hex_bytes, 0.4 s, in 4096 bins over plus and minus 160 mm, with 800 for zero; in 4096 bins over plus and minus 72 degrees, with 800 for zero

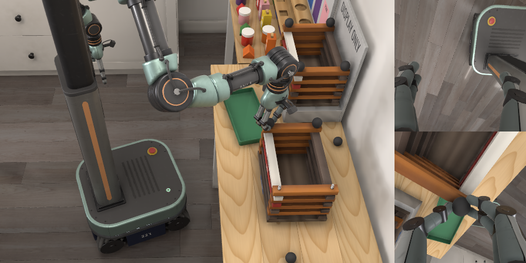R 228 1064 923, 0 100 0, -79 0 -61, 19, tips 0 -18 145, 12 17 146, -12 18 146. L -407 1367 1478, 0 100 0, 36 0 -93, 126, tips 0 75 145, 12 -74 147, -12 -74 147. Base. Camera 2044, 1 77 64, 100 -1 0

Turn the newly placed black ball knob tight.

8008047FF800800800C5A80074982B8008A381B80089C81A800800800800800800000800800800800800800800800800800800800
